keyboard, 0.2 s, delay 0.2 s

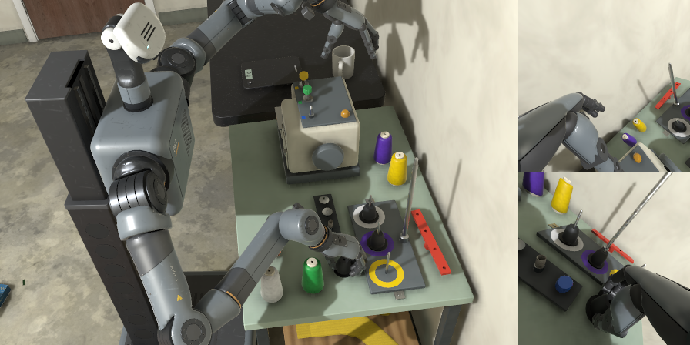R 118 1173 844, 0 100 0, 100 0 9, 28, tips 16 25 123, 26 70 125, 6 69 124, -14 64 121. L 161 779 1199, 0 100 0, -100 0 4, 96, tips 17 13 122, 29 -106 123, 6 -107 125, -18 -107 121. Camera 1184, -6 70 71, 100 8 0

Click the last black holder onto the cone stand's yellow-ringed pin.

R> d4 r23 s4 q2 x16 index 0 -1 -1 middle 0 -1 -1 ring 0 -2 0
